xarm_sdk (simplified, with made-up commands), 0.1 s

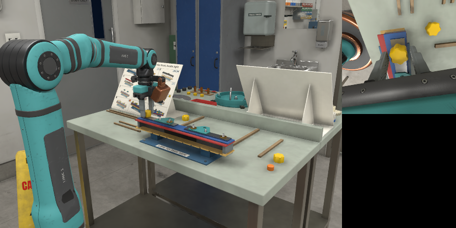R 575 24 109, -1 0 -100, 99 -15 -1, 44. Base. Camera -461 -635 477, 85 44 -30, 46 -89 -3
arm.set_servo_cartesian([574.6, 24.1, 108.6, -179.6, 0.1, 81.2])
arm.set_gripper_position(338)
base.move(0.0, 0.0, 0.0)

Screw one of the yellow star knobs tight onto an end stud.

arm.set_servo_cartesian([574.4, 24.4, 108.5, -180.0, 0.2, 116.7])
base.move(-0.1, -0.1, 0.0)
